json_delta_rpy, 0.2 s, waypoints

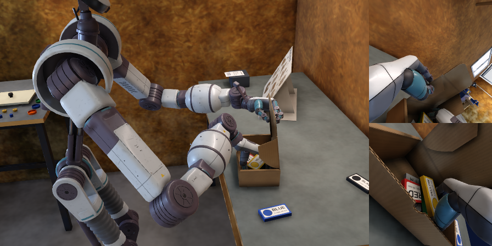R 634 -98 27, 5 -31 -95, 100 -3 6, 48, tips 18 24 153, 28 92 154, 6 92 154. L 719 54 195, -12 -98 -17, -98 14 -14, 0, tips 21 -53 150, 31 -72 153, 6 -72 153. Base. Camera 316 -1326 946, 3 88 -47, 99 -7 -7

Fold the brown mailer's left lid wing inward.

{"right": {"position": {"x": -2.9, "y": -2.1, "z": -21.0}, "rotation": {"roll": -0.2, "pitch": 1.7, "yaw": 0.2}, "grip": 0.40, "thumb": {"thumb_x": 4.0, "thumb_y": 0.8, "thumb_z": -0.3}, "index": {"index_x": 2.0, "index_y": -0.6, "index_z": 0.8}, "middle": {"middle_x": 0.0, "middle_y": 0.5, "middle_z": 0.5}}, "left": {"position": {"x": 1.8, "y": -2.1, "z": -2.2}, "rotation": {"roll": -0.1, "pitch": 0.1, "yaw": -0.2}, "thumb": {"thumb_x": 0.0, "thumb_y": 0.9, "thumb_z": 0.0}, "index": {"index_x": 0.0, "index_y": -0.5, "index_z": -0.5}, "middle": {"middle_x": -0.1, "middle_y": -0.5, "middle_z": -0.5}}, "base": {"forward": 0.0, "left": -0.2, "turn_left": 0.0}}
